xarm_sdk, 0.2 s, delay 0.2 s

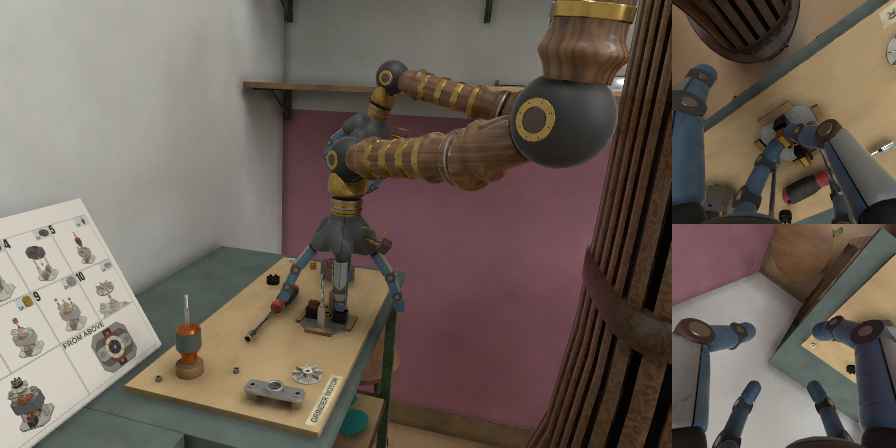R 524 -427 245, 39 -16 -91, 24 97 -7, 104, tips 0 -62 179, 62 0 179, 0 62 179, -62 0 179. L 425 -40 64, 1 1 -100, -18 98 1, 9, tips 0 14 178, 116 0 177, 0 -14 178, -116 0 177. Base. Camera 200 815 471, 26 -93 -27, -96 -29 4
right.set_servo_cartesian([523.9, -426.6, 245.3, -175.6, 24.5, 167.9])
right.set_gripper_position(452)
right.move_thumb(0.0, -61.8, 179.1)
right.move_index(61.6, 0.0, 178.8)
right.move_middle(0.1, 61.6, 178.9)
right.move_ring(-61.6, -0.1, 178.8)
left.set_servo_cartesian([425.4, -39.9, 64.2, 179.7, 0.4, -169.7])
left.set_gripper_position(39)
left.move_thumb(0.0, 14.4, 178.3)
left.move_index(115.7, 0.1, 177.3)
left.move_middle(-0.3, -14.3, 178.4)
left.move_ring(-115.9, 0.2, 177.2)
base.move(0.0, 0.0, 0.0)

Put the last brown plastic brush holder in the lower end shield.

right.set_gripper_position(451)
right.move_thumb(0.0, -61.3, 179.1)
right.move_index(61.9, 0.0, 179.2)
right.move_middle(0.1, 61.8, 179.3)
right.move_ring(-62.0, -0.1, 179.2)
left.set_servo_cartesian([425.2, -38.8, 61.9, 179.7, 0.4, -170.7])
left.set_gripper_position(0)
left.move_thumb(0.0, 5.0, 173.0)
left.move_index(115.4, 0.0, 177.4)
left.move_middle(2.4, -1.2, 171.4)
left.move_ring(-115.6, 0.2, 177.4)
base.move(0.2, -0.1, 0.0)
